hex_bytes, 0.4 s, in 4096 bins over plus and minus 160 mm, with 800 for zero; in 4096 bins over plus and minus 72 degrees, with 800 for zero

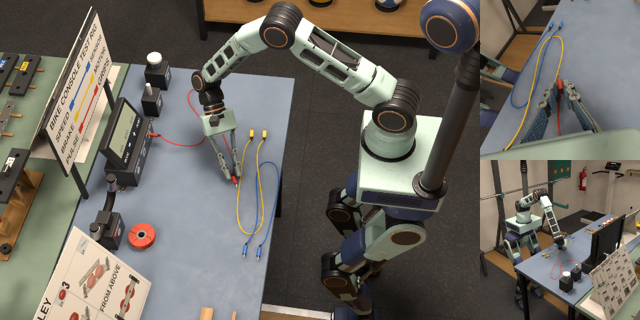R -88 1495 1038, 23 71 -67, -95 0 -33, 18. Base. Camera 1523, -3 81 58, 100 4 0

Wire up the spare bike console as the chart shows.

80A7FB846800800800DED800800800
